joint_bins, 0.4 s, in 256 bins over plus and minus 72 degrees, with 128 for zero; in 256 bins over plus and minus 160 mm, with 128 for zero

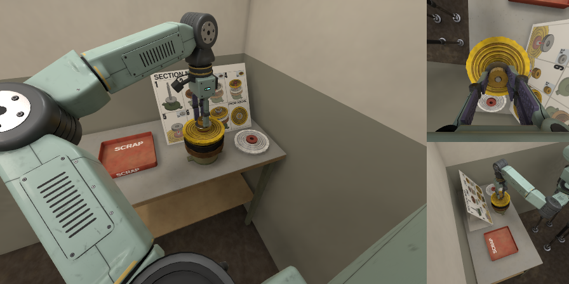R joints -29 118 76 96 61 100 -164, 649 -204 1007, 0 0 -100, 100 1 0, 36. Torso joints 581. Camera 230 -36 1315, 66 -32 -68, -44 -90 0

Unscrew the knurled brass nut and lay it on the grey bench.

129 127 127 128 129 129 135 108 128
